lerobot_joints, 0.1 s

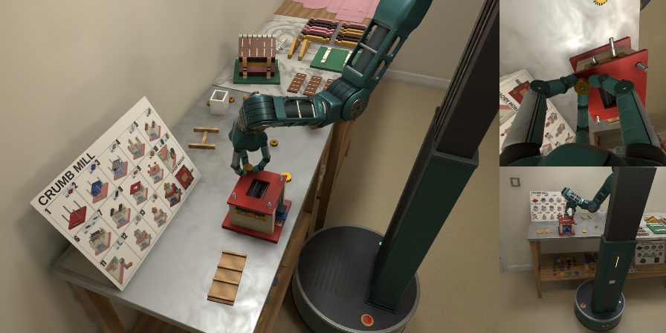R joints -53 22 87 -43 -111 -95, 383 284 993, 1 0 -100, -68 74 -1, 21, tips 0 -19 153, 16 9 152, -16 9 152. Torso joints 837. Base. Camera 95 964 1700, 28 -67 -69, -92 -38 0
{"j1.pos": -53.1, "j2.pos": 22.5, "j3.pos": 86.9, "j4.pos": -43.2, "j5.pos": -111.2, "j6.pos": -95.2, "grip.pos": 15, "thumb_x.pos": 0.0, "thumb_y.pos": -19.3, "thumb_z.pos": 152.8, "index_x.pos": 16.3, "index_y.pos": 9.4, "index_z.pos": 152.2, "middle_x.pos": -16.4, "middle_y.pos": 9.5, "middle_z.pos": 152.0, "t1.pos": 837.0, "forward.pos": 0.0, "left.pos": 0.0, "turn_left.pos": 0.0}

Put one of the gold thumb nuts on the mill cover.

{"j1.pos": -53.0, "j2.pos": 19.5, "j3.pos": 91.7, "j4.pos": -41.6, "j5.pos": -103.5, "j6.pos": -107.1, "grip.pos": 16, "thumb_x.pos": 0.0, "thumb_y.pos": -19.8, "thumb_z.pos": 152.6, "index_x.pos": 17.3, "index_y.pos": 9.9, "index_z.pos": 152.2, "middle_x.pos": -18.1, "middle_y.pos": 10.5, "middle_z.pos": 152.1, "t1.pos": 836.9, "forward.pos": 0.1, "left.pos": 0.0, "turn_left.pos": 0.0}
